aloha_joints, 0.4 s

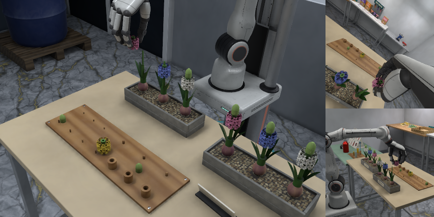R joints 18 -14 104 -2 66 -46, 535 -83 263, 1 0 -100, 100 8 1, 31, tips 20 41 177, 29 92 179, 5 93 178, -18 88 173, -39 91 155. Torso joints 339. Base. Camera 1207 818 764, -55 -60 -58, -75 66 3
[0.321, -0.253, 1.819, -0.026, 1.146, -0.801, 0.23, 0.020, 0.041, 0.177, 0.029, 0.092, 0.179, 0.005, 0.093, 0.178, -0.018, 0.088, 0.173, -0.039, 0.091, 0.155, 0.339, 0.000, 0.000, 0.000]

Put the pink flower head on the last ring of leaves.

[0.334, -0.276, 1.816, -0.046, 1.199, -0.821, 0.12, 0.021, 0.050, 0.175, 0.029, 0.086, 0.177, 0.006, 0.091, 0.177, -0.018, 0.088, 0.173, -0.039, 0.091, 0.155, 0.339, 0.000, 0.000, 0.000]
